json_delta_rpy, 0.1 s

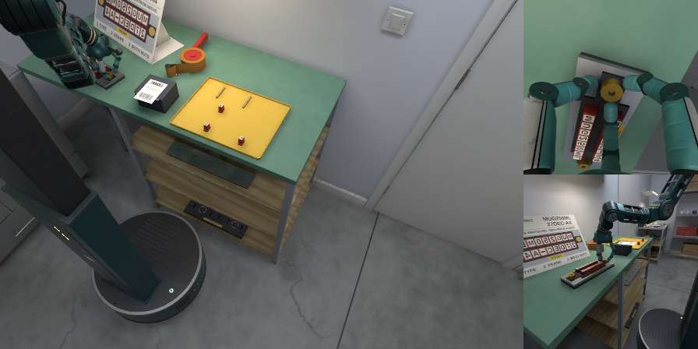R 426 311 943, -1 0 -100, -93 38 1, 35, tips 0 -26 152, 22 13 152, -22 12 152. Base. Camera -304 -685 1836, 53 21 -82, 43 -90 5

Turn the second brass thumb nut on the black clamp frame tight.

{"arm": {"position": {"x": 0.3, "y": -0.2, "z": 0.5}, "rotation": {"roll": -0.2, "pitch": 0.2, "yaw": 10.9}}}
